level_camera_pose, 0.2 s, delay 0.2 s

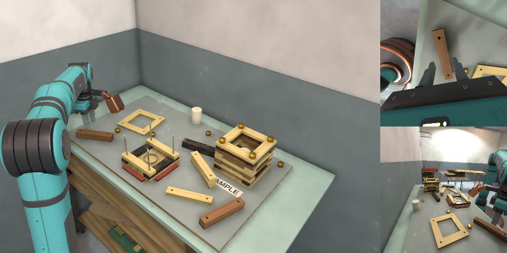R -404 694 1026, 0 100 0, 16 0 99, 41. Base. Camera 789, 1 57 82, 100 -2 0
R399674507500600500516500599041 B500500500

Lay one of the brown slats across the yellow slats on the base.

R399679507500600500516500599041
